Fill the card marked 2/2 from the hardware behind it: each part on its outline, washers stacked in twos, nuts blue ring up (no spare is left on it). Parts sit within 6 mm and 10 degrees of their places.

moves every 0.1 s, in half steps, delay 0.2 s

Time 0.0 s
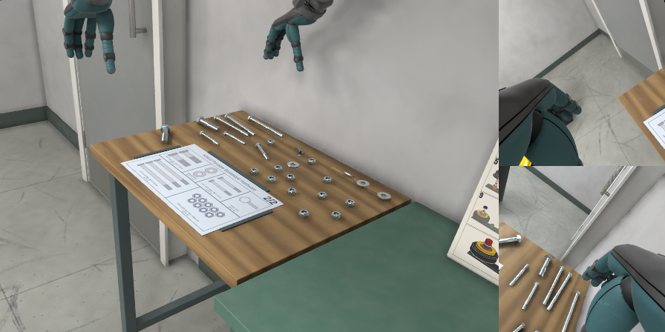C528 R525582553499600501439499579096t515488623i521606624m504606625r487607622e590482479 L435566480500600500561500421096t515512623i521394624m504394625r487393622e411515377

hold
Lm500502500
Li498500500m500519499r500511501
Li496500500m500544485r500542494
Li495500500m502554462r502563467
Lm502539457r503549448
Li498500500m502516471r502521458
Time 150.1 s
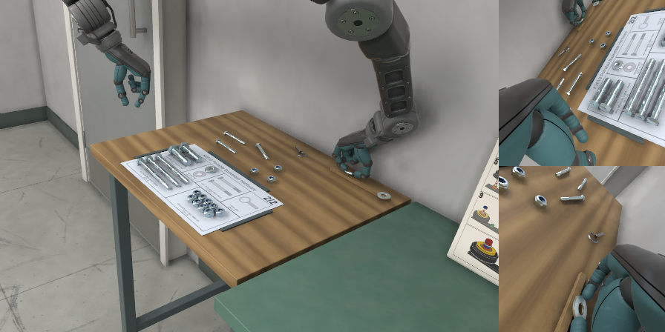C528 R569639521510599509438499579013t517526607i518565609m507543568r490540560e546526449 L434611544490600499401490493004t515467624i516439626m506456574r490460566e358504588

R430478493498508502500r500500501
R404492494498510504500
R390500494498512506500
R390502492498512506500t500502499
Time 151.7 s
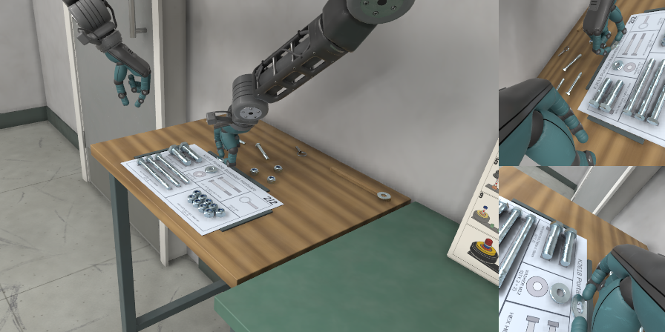C528 R487634515501600501466499594013t517526606i517565609m507544565r490542558e546526447 L434611544490600499401490493004t515467624i516439626m506456574r490460566e358504588

R486520498i501497498e486526492
R496506500e496508498
Re500502498
hold
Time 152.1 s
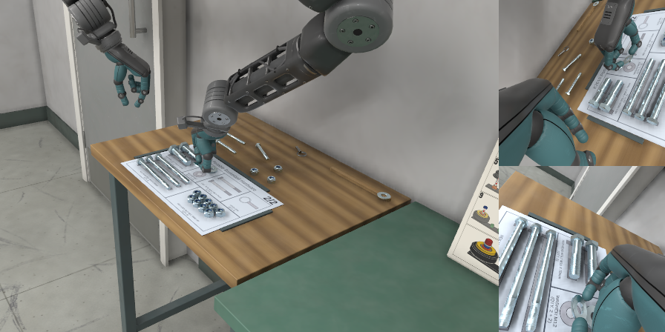C528 R479638514499600500469500595013t517526606i518564608m507544567r490541559e543533446 L434611544490600499401490493004t515467624i516439626m506456574r490460566e358504588

hold
R498512502
R496522504
R496524502
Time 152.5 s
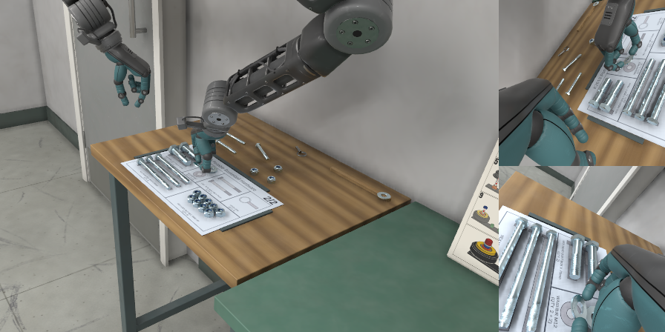C528 R479638514499600500469500595013t517526606i518565608m507544567r490541559e542534446 L434611544490600499401490493004t515467624i516439626m506456574r490460566e358504588

R498522502
hold
R500504500
hold
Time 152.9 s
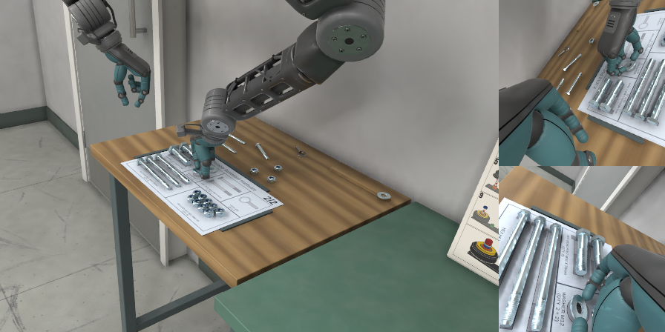C528 R478643515499600500469500595014t517526606i518565608m507544567r490541559e540537446 L434611544490600499401490493004t515467624i516439626m506456574r490460566e358504588

hold
hold
hold
hold
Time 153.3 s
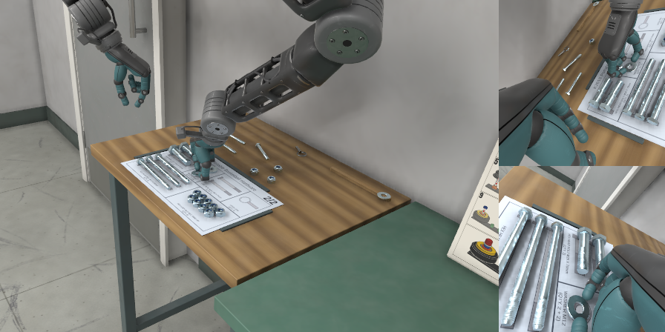C528 R479643515499600500469499595014t517526606i518565608m507544567r490541559e540537446 L434611544490600499401490493004t515467624i516439626m506456574r490460566e358504588

hold
hold
hold
hold
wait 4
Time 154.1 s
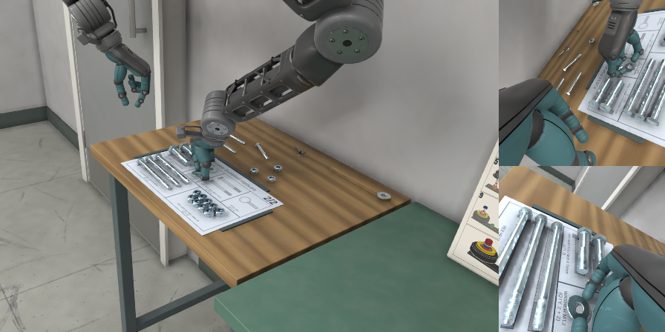C528 R479643515499600500469500595014t517526606i518565608m507544567r490541559e540537446 L434611544490600499401490493004t515467624i516439626m506456574r490460566e358504588

hold
hold
hold
hold
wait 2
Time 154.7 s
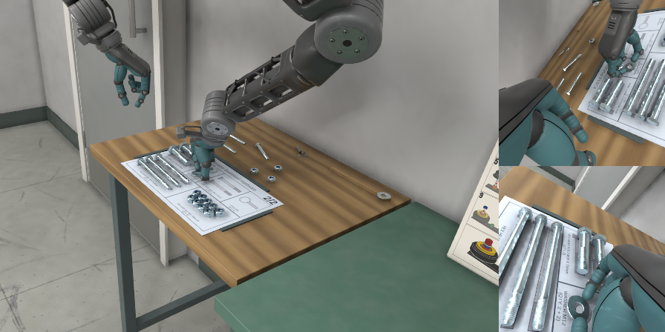C528 R479643515499600500469500595014t517526606i518565608m507544567r490541559e540537446 L434611544490600499401490493004t515467624i516439626m506456574r490460566e358504588

hold
hold
hold
hold
hold
